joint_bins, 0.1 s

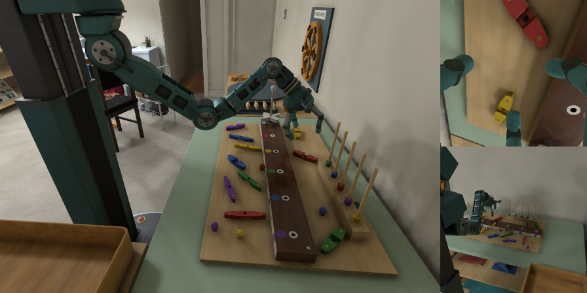R joints -13 45 86 -20 -82 -152, 674 96 89, 24 4 -97, -92 32 -21, 85, tips 0 -57 153, 41 24 152, -41 24 153. Torso joints 537. Base. Camera 476 -694 476, -10 85 -51, 99 11 -1

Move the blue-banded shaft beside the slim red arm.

133 127 133 129 124 125 114 128 130 128 126 127 128 131 127 128 128 128 128 128
